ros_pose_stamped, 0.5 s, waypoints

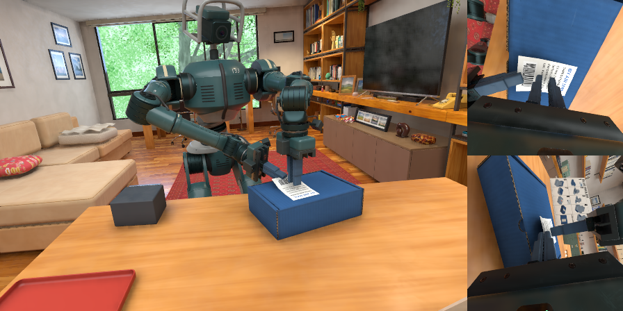R 558 39 95, 86 43 -29, 32 1 95, 0. L 614 48 106, -1 -1 -100, 100 6 -1, 14. Base. Camera 1195 -277 377, -92 26 -29, 29 95 -7
right_pose: {position: {x: 0.5585, y: 0.0386, z: 0.0953}, orientation: {x: 0.468, y: 0.652, z: 0.527, w: 0.279}}
right_gripper: {position: 0.0002}
left_pose: {position: {x: 0.6136, y: 0.0484, z: 0.1057}, orientation: {x: -0.687, y: -0.726, z: 0.007, w: 0.003}}
left_gripper: {position: 0.0137}
base: {forward: 0.0000, left: 0.0000, turn_left: 0.000}

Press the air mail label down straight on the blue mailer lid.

right_pose: {position: {x: 0.5585, y: 0.0385, z: 0.0953}, orientation: {x: 0.467, y: 0.653, z: 0.527, w: 0.278}}
left_pose: {position: {x: 0.6139, y: 0.0478, z: 0.0832}, orientation: {x: -0.688, y: -0.726, z: 0.010, w: 0.009}}
